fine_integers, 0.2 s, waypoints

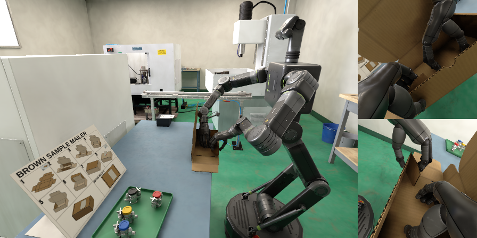R 409 1 819, -26 7 -96, 12 99 4, 62, tips 18 12 124, 21 89 126, 4 88 125, -11 90 121, -27 93 108. L 357 110 849, 20 -1 -98, -98 6 -20, 29, tips 14 -26 123, 21 -72 125, 4 -68 124, -12 -70 121, -27 -73 110. Base. Camera 385 1133 1409, 18 -92 -34, -98 -19 -2
40855,116,81879,-1669,-28678,-852,6187,1765,1185,12446,2065,8905,12578,408,8840,12476,-1140,9004,12115,-2747,9263,10794,35731,10954,84937,-20579,21794,-2140,2869,1393,-2648,12327,2106,-7196,12507,412,-6839,12427,-1246,-7001,12141,-2746,-7299,10958,0,0,0

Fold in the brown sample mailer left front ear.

40390,-203,80817,-1634,-28658,-656,6939,1551,454,12447,2061,8931,12576,365,8938,12489,-1231,9185,12123,-2734,9232,10856,36153,12661,85074,-20529,21821,-2164,5435,1345,-1168,12369,2106,-8596,12507,413,-7674,12449,-1245,-7793,12138,-2748,-8019,10959,53,-6,-1
